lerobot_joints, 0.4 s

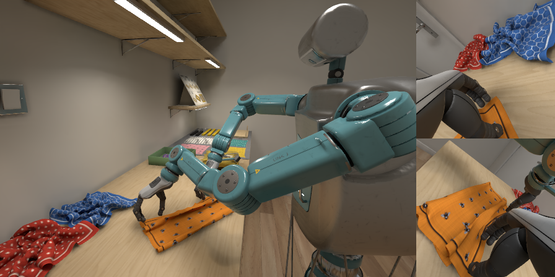R joints 102 40 -127 108 63 -19 23, 464 -110 809, 1 2 -100, 48 88 3, 44, tips 15 17 125, 21 77 125, 4 77 125. L joints 62 -1 -57 60 4 -93 86, 621 76 809, 2 1 -100, -75 -66 -2, 44, tips 15 -17 124, 21 -76 125, 4 -76 125. Torso joints 269. Base. Camera 308 655 1220, 20 -96 -22, -98 -20 1
{"right_j1.pos": 101.7, "right_j2.pos": 40.3, "right_j3.pos": -126.9, "right_j4.pos": 108.1, "right_j5.pos": 63.2, "right_j6.pos": -18.6, "right_j7.pos": 22.9, "right_grip.pos": 46, "right_thumb_x.pos": 15.3, "right_thumb_y.pos": 17.2, "right_thumb_z.pos": 124.5, "right_index_x.pos": 21.0, "right_index_y.pos": 76.7, "right_index_z.pos": 125.2, "right_middle_x.pos": 4.4, "right_middle_y.pos": 76.6, "right_middle_z.pos": 125.0, "left_j1.pos": 62.4, "left_j2.pos": -1.4, "left_j3.pos": -57.1, "left_j4.pos": 59.6, "left_j5.pos": 3.6, "left_j6.pos": -93.1, "left_j7.pos": 86.2, "left_grip.pos": 46, "left_thumb_x.pos": 15.0, "left_thumb_y.pos": -17.3, "left_thumb_z.pos": 124.4, "left_index_x.pos": 21.0, "left_index_y.pos": -76.4, "left_index_z.pos": 125.2, "left_middle_x.pos": 4.2, "left_middle_y.pos": -76.0, "left_middle_z.pos": 125.1, "t1.pos": 268.7, "forward.pos": 0.0, "left.pos": 0.0, "turn_left.pos": 0.0}

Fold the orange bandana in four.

{"right_j1.pos": 100.9, "right_j2.pos": 40.4, "right_j3.pos": -126.6, "right_j4.pos": 107.7, "right_j5.pos": 62.3, "right_j6.pos": -18.5, "right_j7.pos": 23.2, "right_grip.pos": 46, "right_thumb_x.pos": 15.4, "right_thumb_y.pos": 16.9, "right_thumb_z.pos": 124.5, "right_index_x.pos": 20.9, "right_index_y.pos": 76.3, "right_index_z.pos": 125.3, "right_middle_x.pos": 4.4, "right_middle_y.pos": 76.1, "right_middle_z.pos": 125.0, "left_j1.pos": 62.0, "left_j2.pos": -1.5, "left_j3.pos": -57.2, "left_j4.pos": 59.4, "left_j5.pos": 3.4, "left_j6.pos": -92.6, "left_j7.pos": 86.4, "left_grip.pos": 46, "left_thumb_x.pos": 15.1, "left_thumb_y.pos": -17.0, "left_thumb_z.pos": 124.4, "left_index_x.pos": 21.0, "left_index_y.pos": -76.1, "left_index_z.pos": 125.3, "left_middle_x.pos": 4.2, "left_middle_y.pos": -75.5, "left_middle_z.pos": 124.7, "t1.pos": 268.8, "forward.pos": 0.2, "left.pos": -0.3, "turn_left.pos": 0.0}
